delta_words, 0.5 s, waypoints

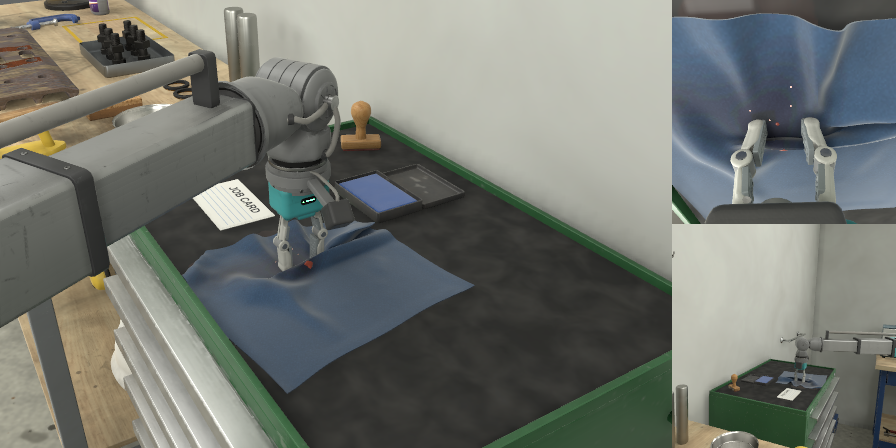R -43 436 700, 0 100 0, 86 0 52, 28. Camera 448, 0 49 87, 100 1 0

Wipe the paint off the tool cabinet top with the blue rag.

R right 2 away 34 tipaway 0 close 1
